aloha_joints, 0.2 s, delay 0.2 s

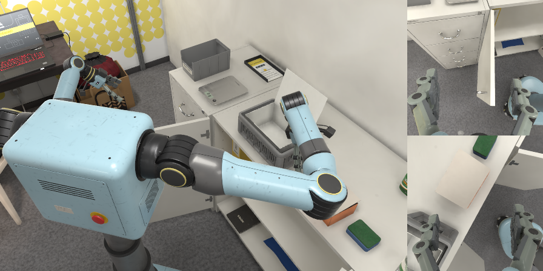R joints 0 79 113 62 -105 -56, 340 -566 1091, -7 -35 -93, -97 25 -2, 104. L joints 35 20 79 54 -93 -53, 604 260 1040, 33 -57 -76, -86 -52 2, 104. Torso joints 556. Camera -480 -465 1987, 67 22 -71, 26 -96 -4
[0.610, 0.351, 1.385, 0.944, -1.623, -0.933, 1.00, -0.008, 1.376, 1.966, 1.075, -1.825, -0.972, 1.00, 0.556]

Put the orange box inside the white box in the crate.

[0.609, 0.350, 1.386, 0.944, -1.623, -0.932, 1.00, -0.113, 1.355, 1.985, 0.936, -1.769, -0.824, 0.62, 0.556]
